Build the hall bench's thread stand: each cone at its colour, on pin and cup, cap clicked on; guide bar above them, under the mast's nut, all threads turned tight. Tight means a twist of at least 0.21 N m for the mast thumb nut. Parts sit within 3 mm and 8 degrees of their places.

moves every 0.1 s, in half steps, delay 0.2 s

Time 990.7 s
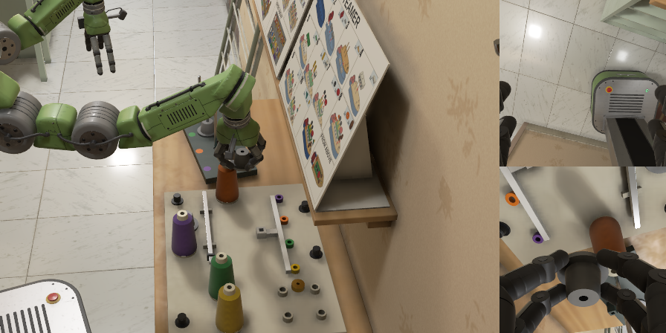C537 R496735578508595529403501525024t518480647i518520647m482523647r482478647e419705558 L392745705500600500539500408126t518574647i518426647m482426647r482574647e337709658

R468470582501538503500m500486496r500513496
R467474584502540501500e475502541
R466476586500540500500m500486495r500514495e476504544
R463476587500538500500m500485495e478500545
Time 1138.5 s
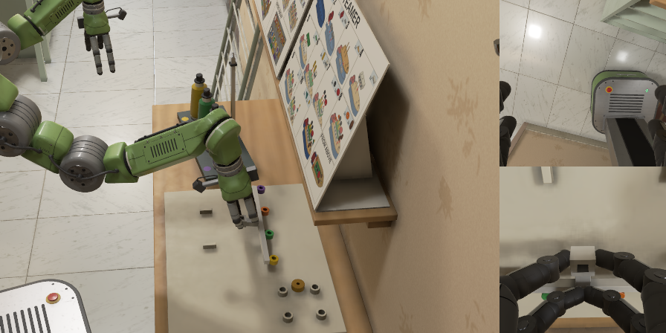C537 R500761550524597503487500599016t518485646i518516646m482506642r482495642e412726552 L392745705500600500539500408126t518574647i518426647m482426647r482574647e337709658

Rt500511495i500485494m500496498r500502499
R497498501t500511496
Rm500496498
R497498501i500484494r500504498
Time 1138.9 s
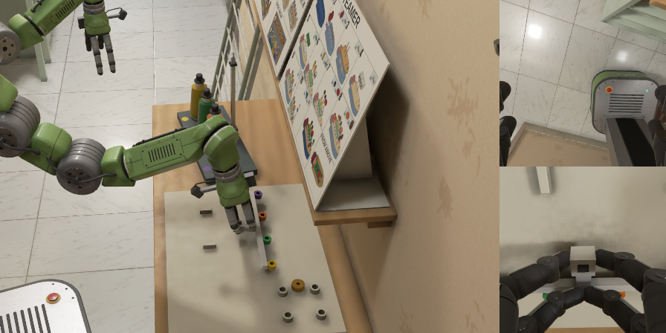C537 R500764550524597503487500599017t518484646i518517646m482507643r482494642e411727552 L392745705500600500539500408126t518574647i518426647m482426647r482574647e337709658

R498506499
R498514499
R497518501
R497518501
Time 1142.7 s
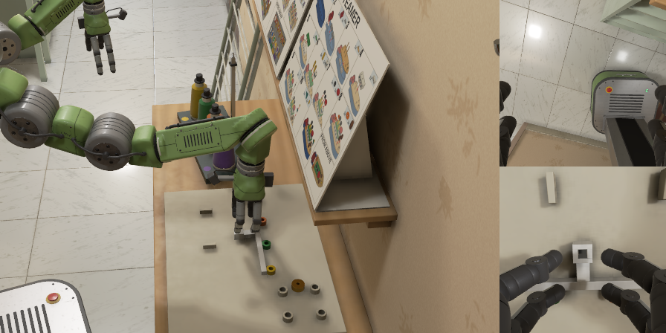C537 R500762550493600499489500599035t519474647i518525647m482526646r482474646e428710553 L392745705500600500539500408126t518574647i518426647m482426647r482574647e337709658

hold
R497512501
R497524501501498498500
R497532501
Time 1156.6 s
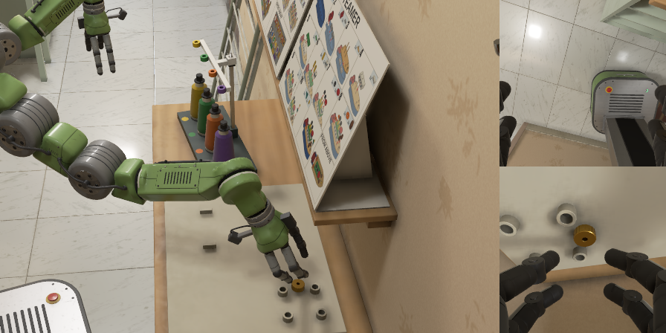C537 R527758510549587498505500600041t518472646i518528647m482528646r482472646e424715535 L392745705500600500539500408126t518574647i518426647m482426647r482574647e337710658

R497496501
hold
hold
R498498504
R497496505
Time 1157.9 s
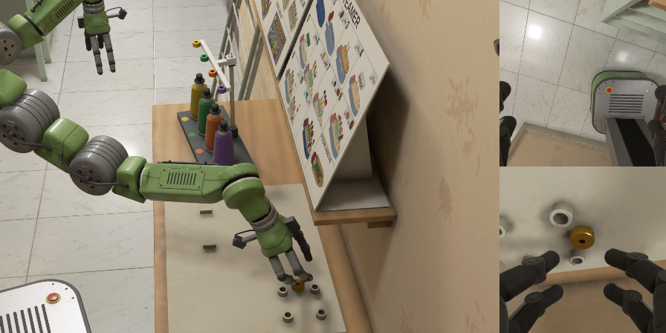C537 R530763510549587498505500600041t518472646i518528647m482528646r482472646e425712535 L392745705500600500539500408126t518574647i518426647m482426647r482574647e337710658

R507526499499500497500
R502512501
hold
hold
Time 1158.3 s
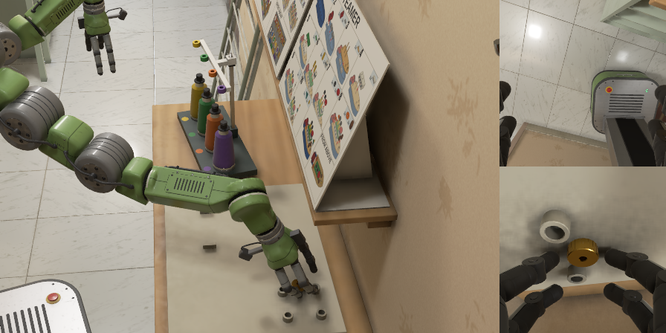C537 R533769510550586498505500600041t518472646i518528646m482528646r482472646e427710534 L392745705500600500539500408126t518574647i518426647m482426647r482574647e337709658

Rt500502500i500498500m500498500r500502500
Rt500508500i500492500m500492500r500508500
Rt500512500i500488500m500489500r500511500
Rt500512500i500488500m500489500r500511500
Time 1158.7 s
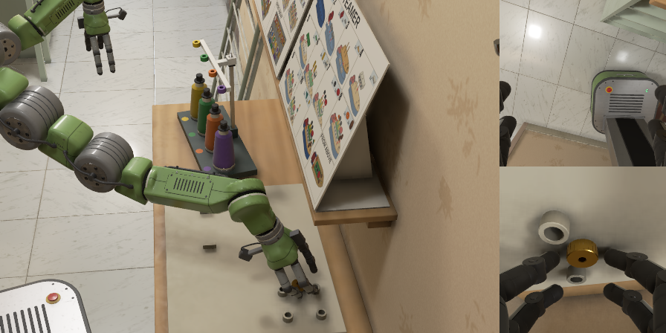C537 R533769510550586498505500600037t518474646i518527646m482526646r482474646e427710534 L392745705500600500539500408126t518574647i518426647m482426647r482574647e337709658

Rt500505500i500495500m500496500r500504500
Rt500503498i500494497m500496498r500504498
Rt500508495i500486494m500490495r500510495
Rt500513494i500479492m500484493r500516493
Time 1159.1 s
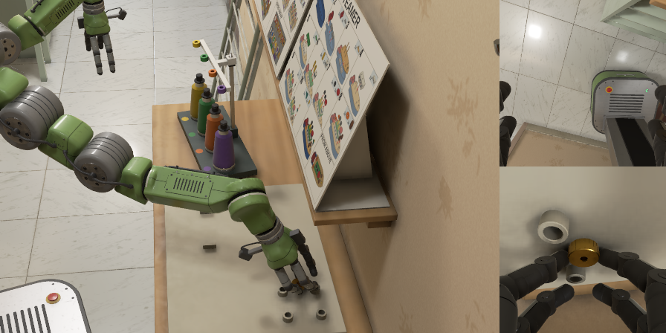C537 R533769510550586498505500600024t518481647i518521647m482517646r482484646e427710534 L392745705500600500539500408126t518574647i518426647m482426647r482574647e337709658

R496500500i500481493m500487495r500513495
Rt500514495i500480493
hold
hold
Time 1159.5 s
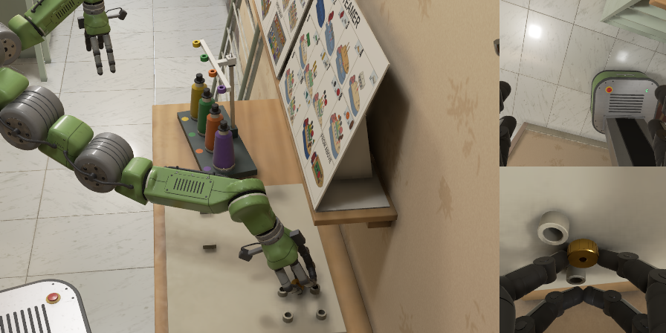C537 R533769510550586498505500600022t518482646i518520646m482506642r482494642e427710535 L392745705500600500539500408126t518574647i518426647m482426647r482574647e337709658

R497482501
R497462505
R494440517500498500500t501511496i500483494m500497499r500503499
R487432534500496500500t501507498i500489497m500503502r500497502
R480430557500492500500i500490497m500504502r500496502
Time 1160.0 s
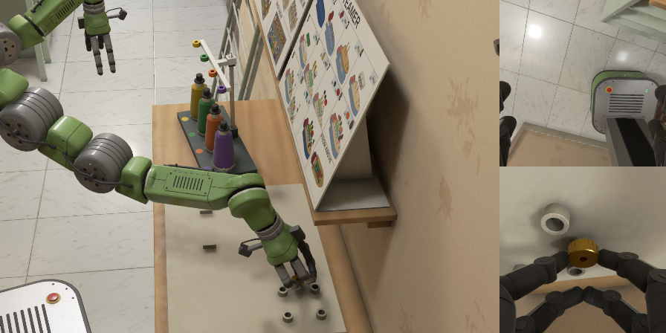C537 R532763511550586498505500600022t518482646i518520646m482506642r482494642e427711535 L393745705500600500539500408126t518574647i518426647m482426647r482574647e337709658

R475434577500490500500t500508497i500488496m500501500r500499500
R471438589500490500500t500510497i500486496m500498499r500503499
R470440592500490500500t500512496i500484495m500495498r500505498
R468442596502488501500t500513495i500482493m500494497r500506497
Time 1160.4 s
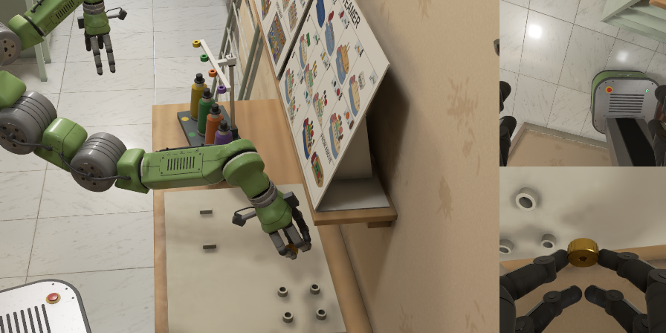C537 R528750525551586500499500600022t519482646i518520646m482508643r482492643e423715541 L392745705500600500539500408126t518574647i518426647m482426647r482574647e337709658

R468444596502488501500t500514494i500480492m500493497r500507497
R469444594502488501500r500506497
R469442594502488501500
R468442596501488503500
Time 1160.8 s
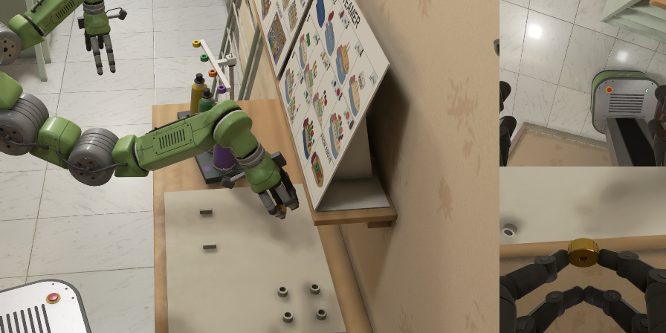C537 R522739545551586504491500600022t519482646i518520646m482506642r482494642e419716549 L392745705500600500539500408126t518574647i518426647m482426647r482574647e337709658

R468442596499488502500
R468442596500488500500
R468444596502488501500
R469444594502490501500
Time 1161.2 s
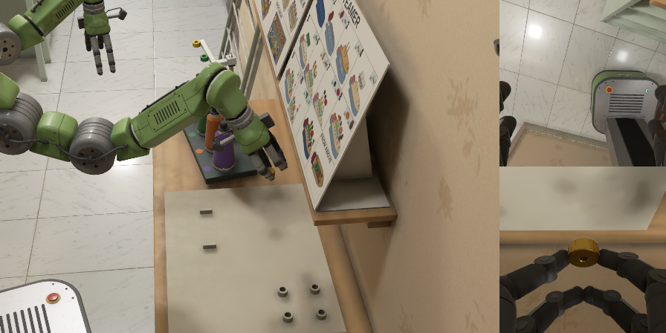C537 R515728564550586508483500599022t519482646i518520646m482506642r482494642e418714557 L392745705500600500539500408126t518574647i518426647m482426647r482574647e337709658

R469444594502490501500
R469444594500488500500
R469444594499488502500
R469446594501488503500t499511496i501483494m500497499r500503499
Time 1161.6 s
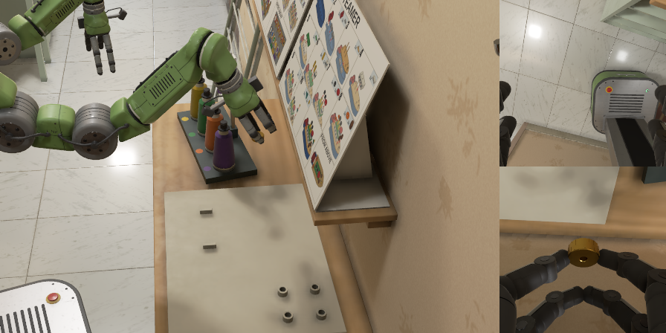C537 R509716583550586512476500597022t519482646i518520646m482506642r482494642e418710565 L392745705500600500539500408126t518574647i518426647m482426647r482574647e337709658

R469446594502488501500t499510497i501485495m500499500r500501500
R471448593500488500500t500505498i501491497m500504502r500495502
R472450596500490500500t500506498i502491497
R471452597502490501500i502491497
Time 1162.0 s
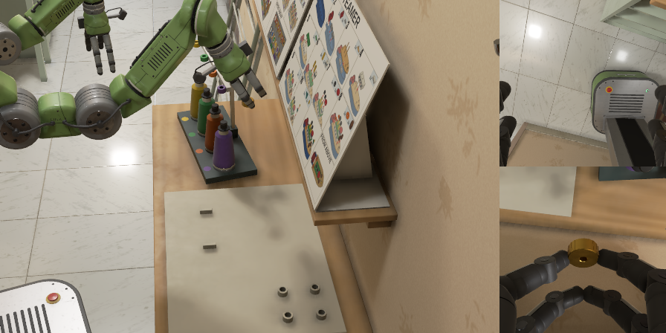C537 R503706603548586516468500595022t518482647i518520646m482507643r482493643e418702574 L392745705500600500539500408126t518574647i518426647m482426647r482574647e337709658

R473454598502488501500i502491497
R475458599500488500500i502491498
R477464600500488500500i502491498
R479470597501488498500i502491497
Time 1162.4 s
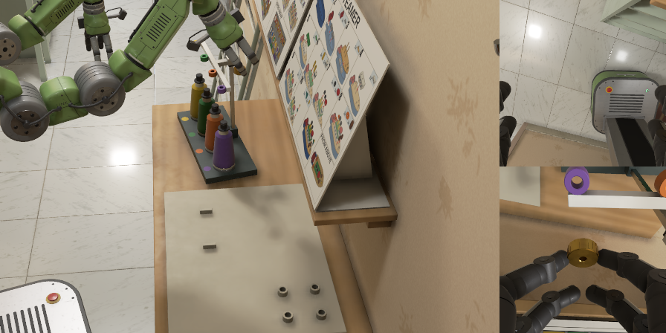C537 R498697624546587519461500592023t518481647i518520646m482510644r482489644e418694585 L392745705500600500539500408126t518574647i518426647m482426647r482574647e337709658

R479476590503490499500i502489497r500501500
R484490572503492499500i502489497
R488506550501494498500t500509497i502488496m500498499r500503499
R494522526500496500500t500510496i502486495m500496498r500505498
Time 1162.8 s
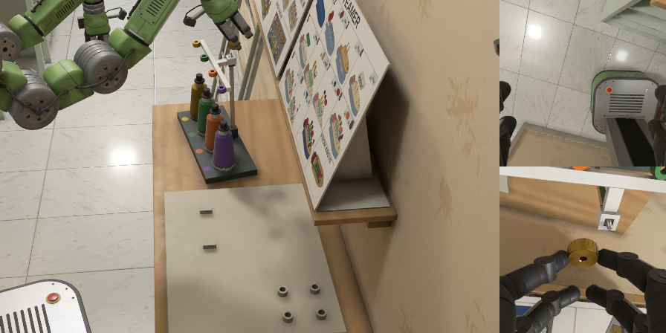C537 R494692643545587523455500589023t518481647i518520647m482510644r482490644e418687595 L392745706500600500539500408126t518574647i518426647m482426647r482574647e337709658

R497528510t500507498i502491497m500501500r500499500
R497518501i502491497
Rt500506498i502491497e511530510
Ri502491497e512522508
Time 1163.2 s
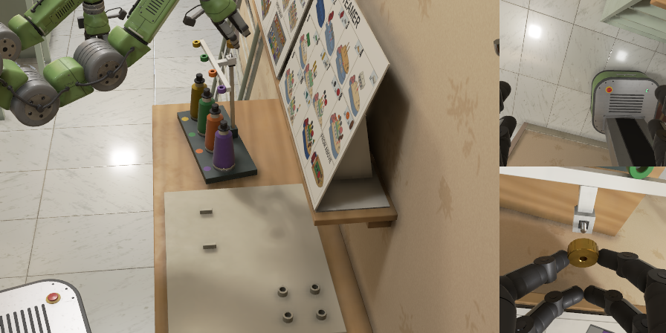C537 R494697647544587523453500588023t518481647i518520647m482510643r482491643e417690596 L392745706500600500539500408126t518574647i518426647m482426647r482574647e337709658

Ri502491497e512520508
Ri502491497
Ri502491497
R497500496i502491497
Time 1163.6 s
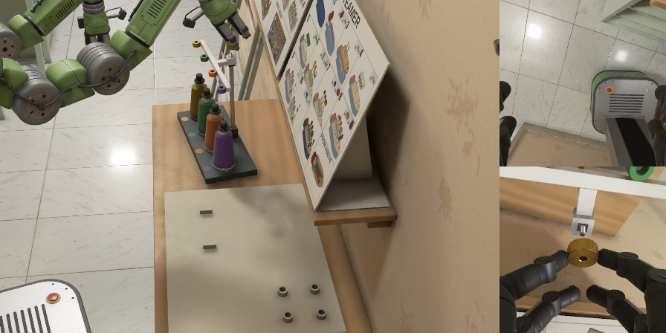C537 R494697647544587523453500588023t518481647i518520647m482511644r482490643e418692597 L392745706500600500539500408126t518574647i518426647m482426647r482574647e337709658

R496504496i502491497
R496510496i502491497
R496512496502500501500i502491497
R496512496i502491497
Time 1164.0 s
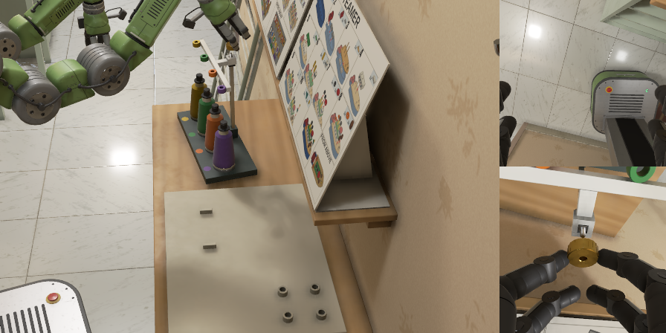C537 R493698647544587523453500588023t518481647i518520647m482511644r482490643e418693597 L392745706500600500539500408126t518574647i518426647m482426647r482574647e337709658

R496510496i502491497
R497508496i502491497
R497506496i502491497
R499506497i502491497
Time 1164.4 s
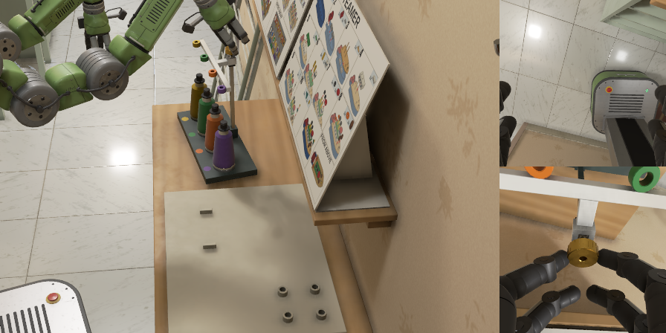C537 R493701647544587524453499588023t518481647i518520647m482511644r482490644e417695596 L392745706500600500539500408126t518574647i518426647m482426647r482574647e337709658

R498506499i502491497
R498506499t500505498i501493498
R497504496t500502499i500498499
Rt500499500i500501500
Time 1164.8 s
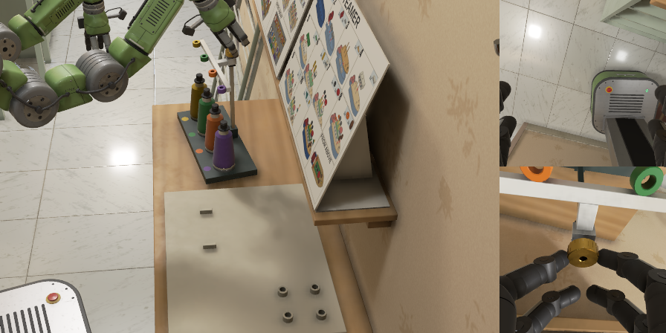C537 R493702647544587524453499588023t518481647i518520647m482511644r482490644e417696596 L392745706500600500539500408126t518574647i518426647m482426647r482574647e337709658

Rt500499500i500501500m500502500r500498500
Rt500498500i500502500m500503500r500497500
Rt500497500i500502500m500503500r500497500
Rt500494500i500505500m500508501r500492501
Rt500493500i500506500m500512502r500488502
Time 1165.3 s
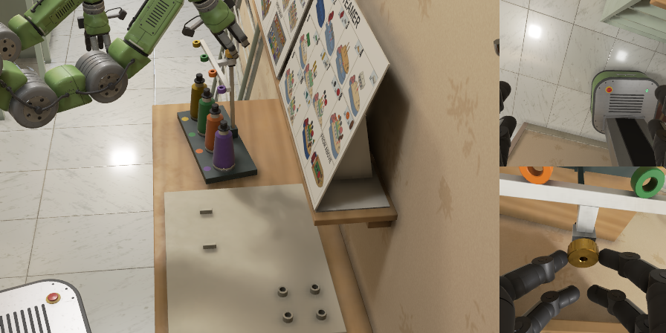C537 R493703647544587524453499588027t518479647i518522647m482513644r482488643e417696596 L392745706500600500539500408126t518574647i518426647m482426647r482574647e337709658

Ri500504500m500512502r500488502
Rm500509502r500491502
hold
Rr500497501
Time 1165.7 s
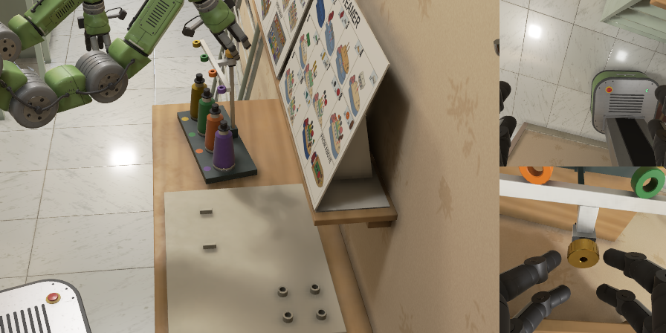C537 R493703647544587524453499588040t518472647i518528647m482524646r482476645e417696596 L392745706500600500539500408126t518574647i518426647m482426647r482574647e337709658

hold
Rm500501500
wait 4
R498500495
hold
hold
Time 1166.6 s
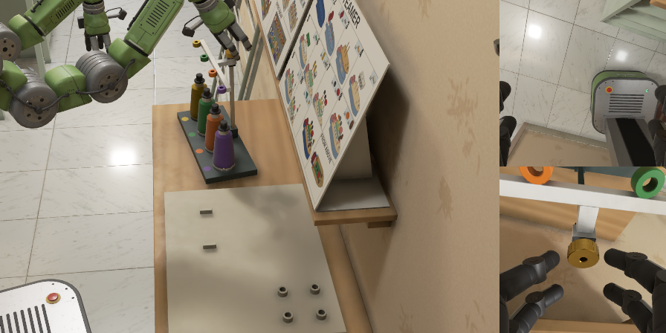C537 R493703647544587524453499588040t518472647i518528647m482528647r482473647e417697596 L392745706500600500539500408126t518574647i518426647m482426647r482574647e337709658

hold
R496502500487460513500
R493506501474420530500
R494504499465402534500
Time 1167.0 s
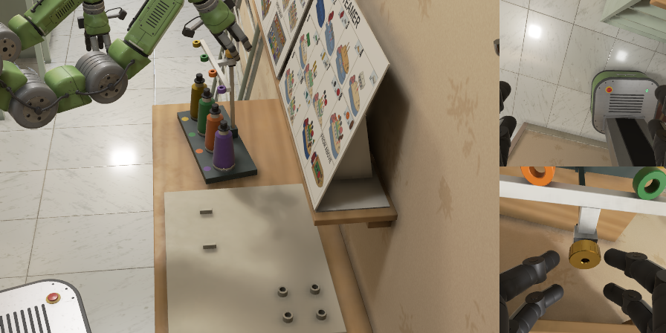C537 R492704647539589525445501584040t518472647i518528647m482528647r482473647e418695595 L392745706500600500539500408126t518574647i518426647m482426647r482574647e337709658

R494504495461400530500
R492502494457400519500
R490498493457402510500e522402540
R491496496472400502500e508432529 Le502500501
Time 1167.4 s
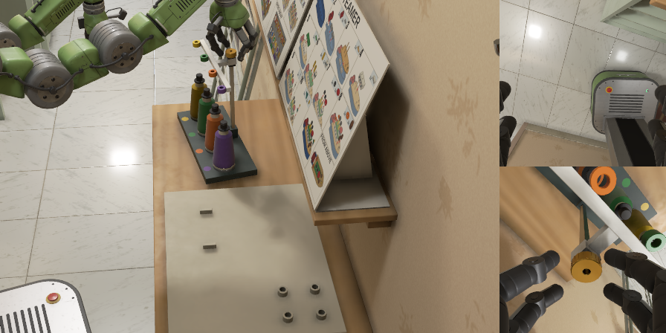C537 R491705646504599512404500527040t518472647i518528647m482528647r482473647e428672599 L393745705500600500539500408126t518574647i518426647m482426647r482574647e337710658

R493496496489400499500t500503500i500497500m500497500r500503500e504474513
R496500496498400499500t500509500i500491500m500492500r500508500e503502504
R498498495501402498500t500503499i500494499m500495499r500505499e501504503
R498498495501402498500t500515495i500478492m500478493r500522493
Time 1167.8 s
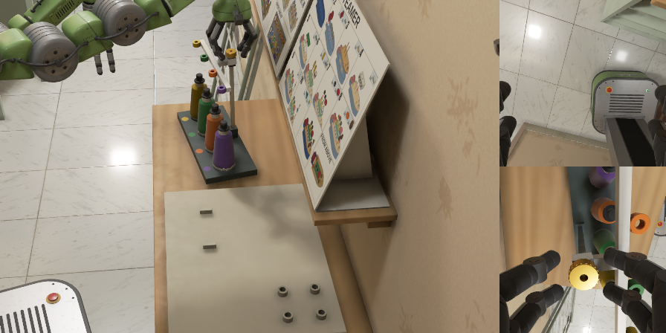C537 R490705646499600500410499457034t518475647i518525647m482525647r482475647e429664603 L392745706500600500539500408126t518574647i518426647m482426647r482574647e337710658

R497500496501408498500t500504500i500496500m500497500r500503500
R496500498501438498500i500499501m500498501r500501501
Rt500499501i500500501m500499501r500501501
Rt500514494i500479491m500478491r500522491
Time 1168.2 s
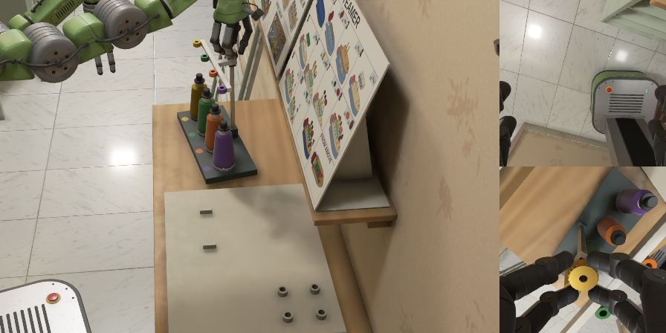C537 R490705645500600500450500413016t518483646i518515645m482516645r482485645e429666603 L392745706500600500539500408126t518574647i518426647m482426647r482574647e337709658

Rt500503499i500496499m500497499r500503499
Rt500497502i500507503m500507503r500493503
Rt500492504i500512504m500513505r500488504
R496498496i500511503r500491503
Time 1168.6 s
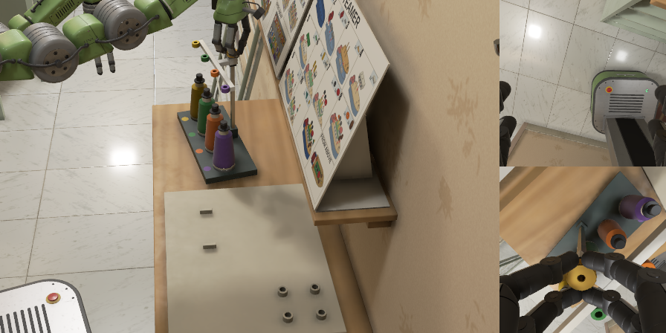C537 R490705645500600500452500412007t518487645i518510644m482510644r482489644e429666603 L392745706500600500539500408126t518574647i518426647m482426647r482574647e337709658

R494498495t500499501i500504501m500503501r500497501
Ri500499500r500501500
Ri500498500m500499500
hold
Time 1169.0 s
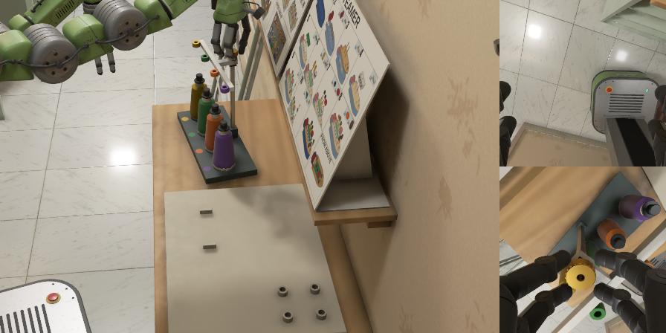C537 R490705645500600500451500413020t518483647i518518647m482518647r482482647e429667603 L392745706500600500539500408126t518574647i518426647m482426647r482574647e337709658

hold
R499498497
R500498500t500504500i500497500m500496500r500503500
Rt500506500i500494500m500494500r500506500
Rt500506500m500494500
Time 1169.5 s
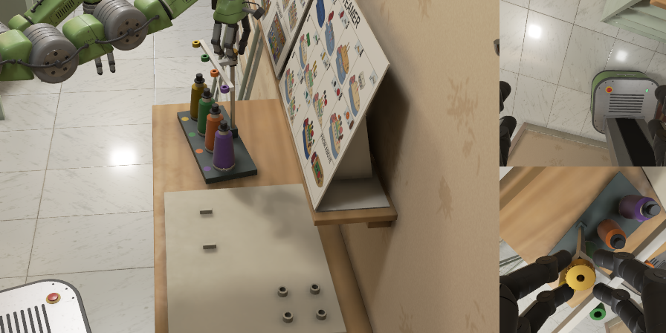C537 R490705646500600500451500413017t518484647i518517647m482517647r482483647e429666603 L392745706500600500539500408126t518574647i518426647m482426647r482574647e337709658

Rt500502499i500497499m500497499r500503499
Rt500507497i500490496m500490496r500510496
Rt500502500i500498500m500498500r500502500
Rt500504499i500495498m500495498r500505498
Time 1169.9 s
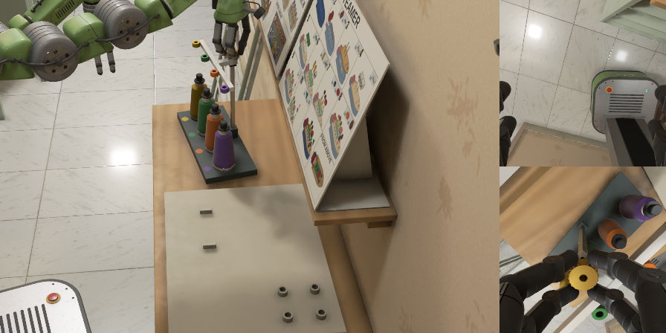C537 R490705646500600500451500413004t518490646i518510646m482510646r482490646e430666603 L392745706500600500539500408126t518574647i518426647m482426647r482574647e337709658

Rt500508497i500488495m500488495r500512495
R497498496499506502500t500512494i500483492m500483492r500517492
R497498496499544502500t500508496i500488494m500488494r500512494
R497496496500586500500t500506497i500491496m500491496r500509496
R496496496501608498500t500504499i500494498m500494498r500506498
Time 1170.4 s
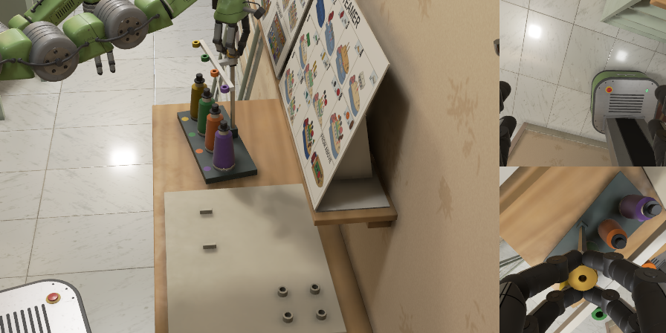C537 R490705646500600499448499415000t519494645i518506645m482506645r482493645e430664603 L392745706500600500539500408126t518574647i518426647m482426647r482574647e337709658

R496496496501612498500t499503499i500496499m500495498r500505499
R496496496500612500500t499502499i500497499m500496499r500504499
R496498496500612500500t499501499i500498499m500497499r500503499
R496498496500612500500i500499499m500498499r500502499e499488497
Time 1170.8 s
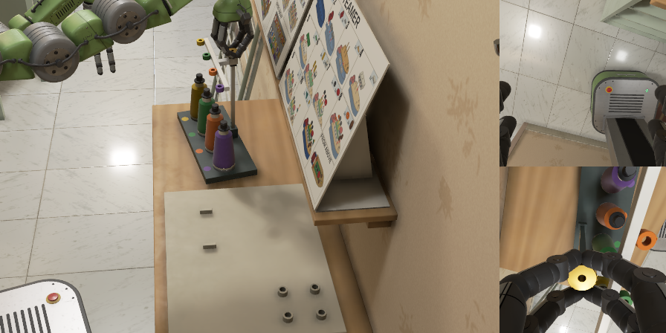C537 R491705646500600500403500474000t519493646i518506645m482507645r482493646e429660602 L392745706500600500539500408126t518574647i518426647m482426647r482574647e337709658

R496498496500614500500t500501500i500499500m500498500r500501500e500498500
R496498496500612500500i500501500m500499500r500501500e502502501
R496498496500612500500r500499500e502500501
R496498496500612500500t499501500e502500501
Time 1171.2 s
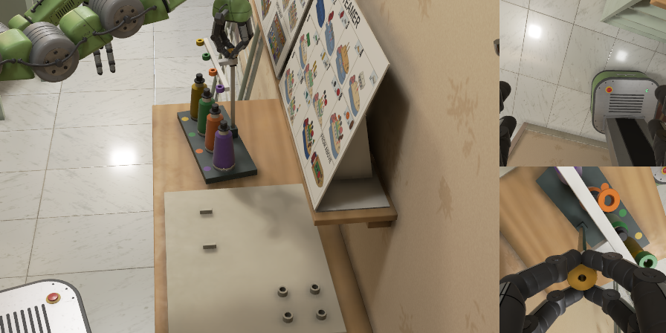C537 R490705646500600500415500552000t519492646i518507645m482508646r482493646e428659602 L392745706500600500539500408126t518574647i518426647m482426647r482574647e337709658

R496498496500614500500m500499500e504498502
R496498496500614500500i500500501e504500502
R497498496500612500500e504500502
R497500496500612500500e502498501
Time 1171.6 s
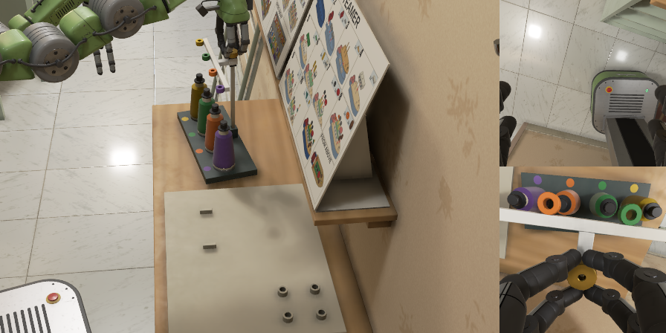C537 R490705646500600500478500598000t519492647i518508645m482508646r482492646e428659602 L392745706500600500539500408126t518574647i518426647m482426647r482574647e337709658

R496498496500612500500i500501500m500499499e503498499
R495498497502612501500e503502499
R496498498500612500500e503502499
R497498496500612500500t500501500e502500501
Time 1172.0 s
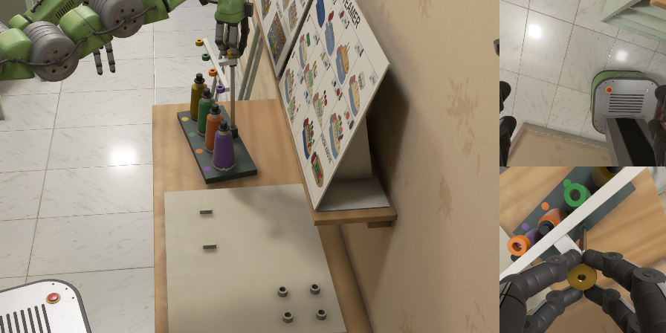C537 R490705646500600500555500583000t519492647i518508646m482508646r482492646e428659602 L392745706500600500539500408126t518574647i518426647m482426647r482574647e337710658

R496498496500612500500e500498500
R496498496500614500500m500499500e501502498
R497498496500614500500
R497498496500612500500e500494500
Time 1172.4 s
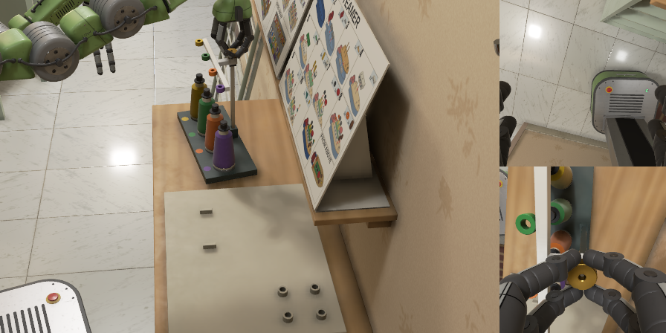C537 R490705646500600500598500518001t519492647i518508646m482509646r482492646e428659602 L392745706500600500539500408126t518574647i518426647m482426647r482574647e337709658

R496498496500612500500e502502501
R496500496500612500500e502506501
R497498496500606500500e500498500
R497498496500568500500t499498500i500502501m500501500r500497501
